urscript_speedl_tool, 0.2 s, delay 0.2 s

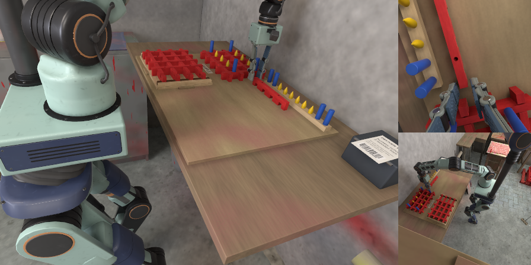R 253 361 892, 1 100 -1, -93 1 -37, 24. Base. Camera 1273, 6 59 80, 100 -10 0

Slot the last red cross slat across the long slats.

speedl(in_tool([0.016, -0.001, -0.104, 0.00, 0.00, 0.00]), a=5)
rq_move(210)
set_base([0.000, 0.000, 0.00])
